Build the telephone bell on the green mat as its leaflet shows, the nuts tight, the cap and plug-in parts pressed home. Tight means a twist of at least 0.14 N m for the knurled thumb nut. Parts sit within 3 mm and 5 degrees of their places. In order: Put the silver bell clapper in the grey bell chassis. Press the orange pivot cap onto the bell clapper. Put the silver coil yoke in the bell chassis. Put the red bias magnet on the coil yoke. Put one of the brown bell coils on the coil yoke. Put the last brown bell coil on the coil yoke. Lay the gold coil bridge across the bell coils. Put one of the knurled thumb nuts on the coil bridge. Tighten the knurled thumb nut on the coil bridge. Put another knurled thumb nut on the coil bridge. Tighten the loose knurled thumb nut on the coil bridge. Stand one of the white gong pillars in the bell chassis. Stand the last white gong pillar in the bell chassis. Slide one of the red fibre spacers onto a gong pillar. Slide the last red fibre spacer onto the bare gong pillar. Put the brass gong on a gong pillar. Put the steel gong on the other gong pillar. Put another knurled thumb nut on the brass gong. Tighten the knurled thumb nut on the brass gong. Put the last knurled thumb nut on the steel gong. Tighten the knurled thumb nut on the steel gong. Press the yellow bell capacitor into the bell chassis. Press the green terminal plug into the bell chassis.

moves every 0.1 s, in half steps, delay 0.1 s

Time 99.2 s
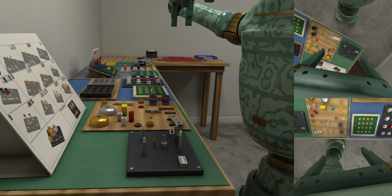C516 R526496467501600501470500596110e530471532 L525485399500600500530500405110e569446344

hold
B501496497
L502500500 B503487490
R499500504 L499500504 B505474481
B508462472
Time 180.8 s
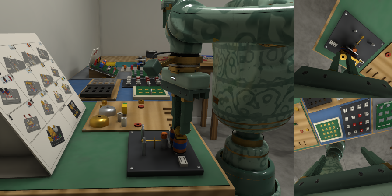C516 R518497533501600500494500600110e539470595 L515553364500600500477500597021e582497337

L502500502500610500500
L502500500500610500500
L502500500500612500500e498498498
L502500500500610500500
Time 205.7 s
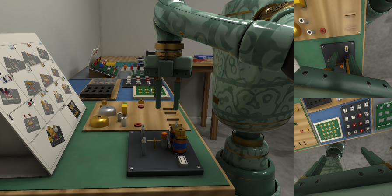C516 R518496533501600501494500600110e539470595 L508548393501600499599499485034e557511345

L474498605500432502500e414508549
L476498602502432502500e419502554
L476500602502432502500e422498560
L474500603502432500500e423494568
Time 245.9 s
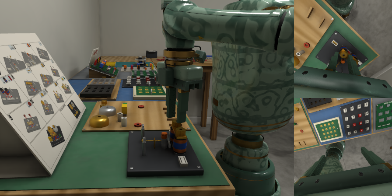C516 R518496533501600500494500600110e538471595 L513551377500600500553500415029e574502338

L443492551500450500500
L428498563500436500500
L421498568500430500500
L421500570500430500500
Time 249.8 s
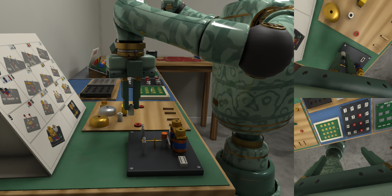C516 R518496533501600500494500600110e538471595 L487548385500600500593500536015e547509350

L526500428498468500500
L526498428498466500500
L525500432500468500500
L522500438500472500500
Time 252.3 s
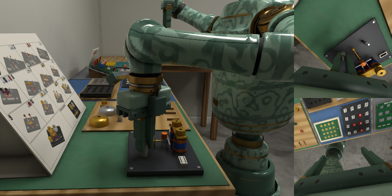C516 R518496533501600500494500600110e538471595 L495562360500600500572500569015e565511341

L502500500500500500510
L502500500500500500508
hold
hold
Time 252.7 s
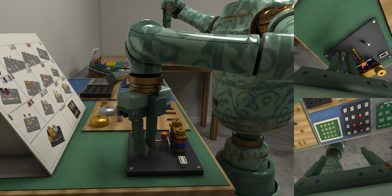C516 R518497533501600500494500600110e538471595 L495562360500600500572500569023e565511341

L500496500
L500482500
L500468502
L499456508
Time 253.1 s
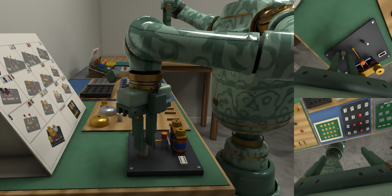C516 R518497533501600500494500600110e538471595 L495560360500600500572500569023e565510341

L495452519
L486468542
L477488568500500500505
L470498585
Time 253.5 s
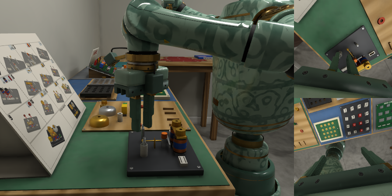C516 R518496533501600500494500600110e538471595 L492552369500600500572500569028e559509343

L465498594
L465500598
L465500598
L467500598500500500500e432494546
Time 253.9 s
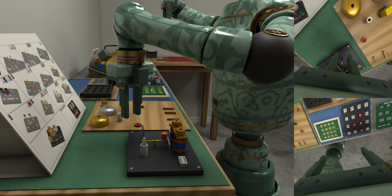C516 R518497533501600500494500600110e538471595 L485552390500600500572500569028e544512352

L467500598e434488550
L467502594e439490553
L470508585
L480518561
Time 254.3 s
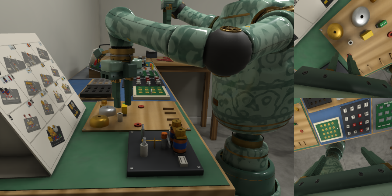C516 R518497533501600500494500600110e538471595 L477553410500600499572500569028e531510363

L489522538
L494516517
L497508507
L500502502
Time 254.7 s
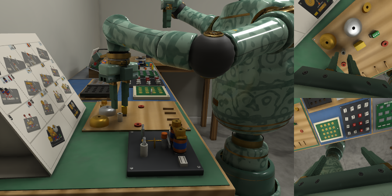C516 R518497533501600500494500600110e538471595 L476557415500600500572500569028e528512367

hold
hold
L502508500
L500518500
L500526500
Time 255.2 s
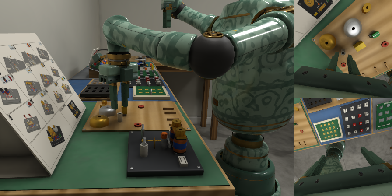C516 R518497533501600500494500600110e538471595 L476558415500600500572500569028e529513367

L500528500
L502522500
L502514500
hold
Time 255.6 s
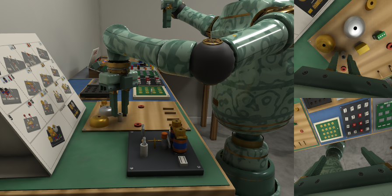C516 R518497533501600500494500600110e538471595 L476564415500600500572500569028e529516368

hold
L500500500500500500483
hold
hold
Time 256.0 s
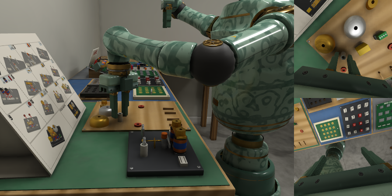C516 R518497533501600500494500600110e538471595 L475564415500600500572500569015e529516368

hold
hold
L502500502500500500495
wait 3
L503486493
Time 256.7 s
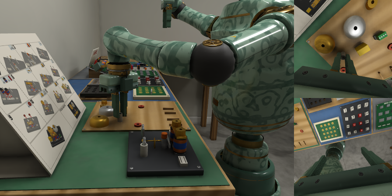C516 R518497533501600500494500600110e538471595 L476564415500600499572501569015e529516368

L508470487
L516450467
L527438448
L537442430
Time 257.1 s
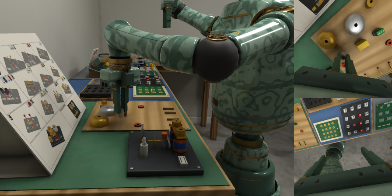C516 R518497533501600500494500600110e538471595 L478557410500600500572501569015e533511362

L541456419
L542474415
L542490415
L541498419
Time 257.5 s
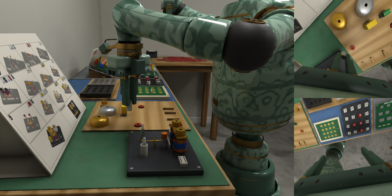C516 R518497533501600500494500600110e538471595 L485549395500600500572500569015e542506352

L538500426
L529504447
L516506469500502498500
L508504485
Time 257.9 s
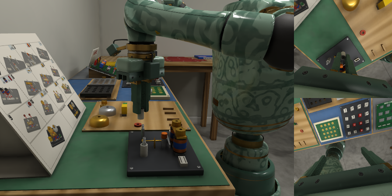C516 R518496533501600500494500600110e538471595 L493549380500600500572500569015e555505344

L503502493
hold
hold
hold
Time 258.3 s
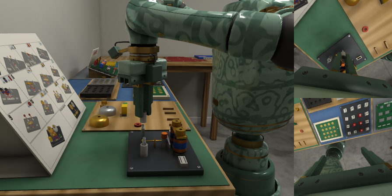C516 R518497533501600500494500600110e538471595 L494550378501600500573500569015e557504344

L500502500
L500506500498500502500
L502512500
L502516500
L502516500
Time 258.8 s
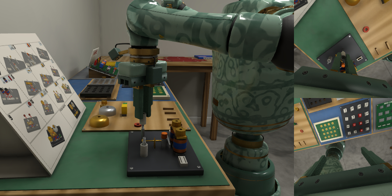C516 R518497533501600500494500600110e538471595 L494551378500600499573501569015e557505344

L500516500
L500522500
L500530502
L500532500
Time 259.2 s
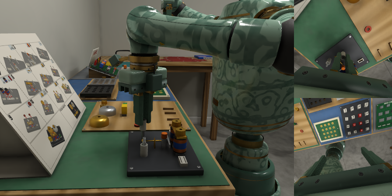C516 R518497533501600500494500600110e538471595 L494557378500600499573501569015e557507344

L502528500
L502520500
L500512500
L500504500
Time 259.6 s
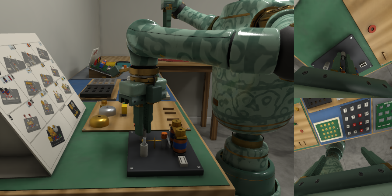C516 R518497533501600500494500600110e538471595 L494562378500600499573501569015e558509344

hold
hold
L500500500502500500510
L500500500500500500508
L502500500500500500500
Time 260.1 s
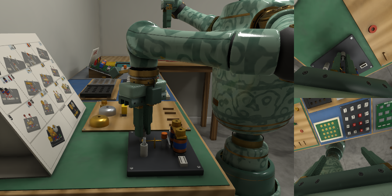C516 R518497533501600500494500600110e538471595 L494562378500600499573501569023e558509344

hold
L500490500
L500472500
L501460506
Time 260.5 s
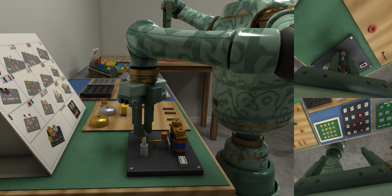C516 R518497533501600500494500600110e538471595 L494561378500600499573500569023e558509344

L498456516
L494464541
L490482570e455510525
L487498591500500500511
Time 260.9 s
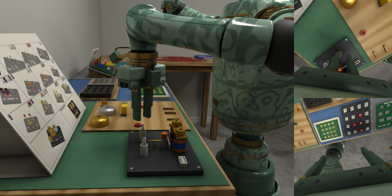C516 R518496533501600500494500600110e538471595 L493553384500600499573501569023e555506345

L486504599
L488510585
L492518558
L496520531
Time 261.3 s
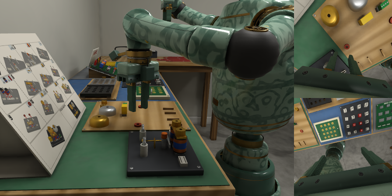C516 R518497533501600500494500600110e538471595 L490555403500600499573501569034e542510353

L500512514
L501504506
hold
L500500502500498500500
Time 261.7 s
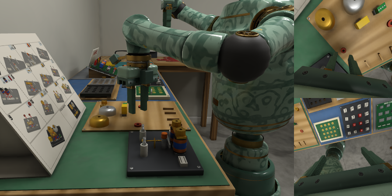C516 R518497533501600500494500600110e538471595 L490557406500600499573501569034e540512355

hold
hold
L502512500
L502528500
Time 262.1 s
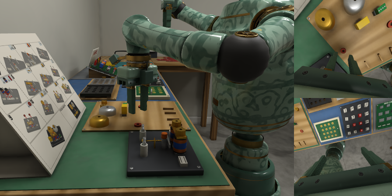C516 R518497533501600500494500600110e538471595 L490557406500600499572501569034e540512356

L500540500
L500544502
L502534502
L502520500
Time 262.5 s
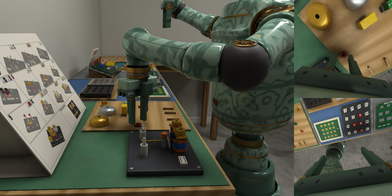C516 R518497533501600500494500600110e538471595 L490566407500600499572501569034e541516356

L500510500
L500502500
hold
L502498500500500500482
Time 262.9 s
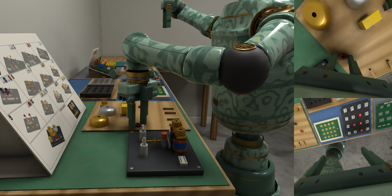C516 R518497533501600500494500600110e538471595 L490568407500600499572501569034e541518356

hold
hold
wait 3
L501482494
L502464486500498500500
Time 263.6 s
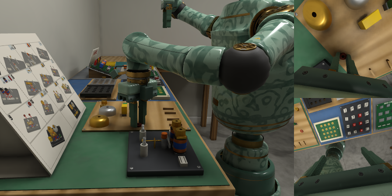C516 R518497533501600500494500600110e538471595 L490568406500600499572501569021e541517356

L505444461500496500500
L509434434500494500500
L512442413500492500500
L512462401500490498500
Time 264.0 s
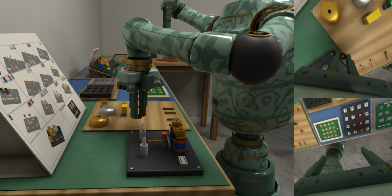C516 R518497533501600500494500600110e538471595 L491556396499600500570501572021e548509349

L511482395500488500500
L513496395500488500500
L514500401500490500500
L511500408500490500500
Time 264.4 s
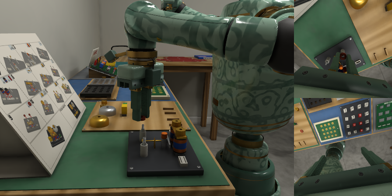C516 R518497533501600500494500600110e538471595 L494552374500600500563500577021e560505342

L509502432
L504506459498496500500
L501506482
L501502492
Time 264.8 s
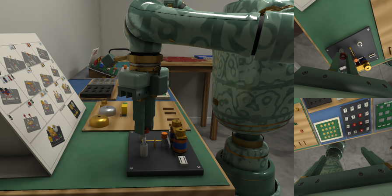C516 R518496533501600500494500600110e538471595 L495553361500600500560500580021e564504341

hold
hold
hold
L502502502
L502506502
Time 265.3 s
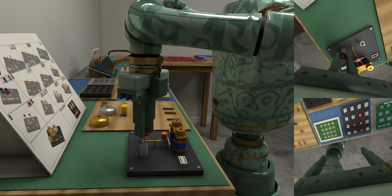C516 R518497533501600500494500600110e538471595 L495553360500600500560500580021e564504341

L502510500
L500514500
L500518500
L502518500
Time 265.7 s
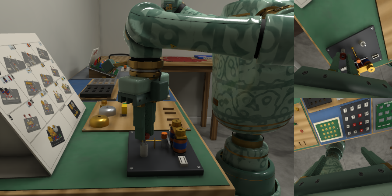C516 R518497533501600500494500600110e538471595 L495556360500600500560500580021e565505341

L502516500
L502512500
L500506500
hold
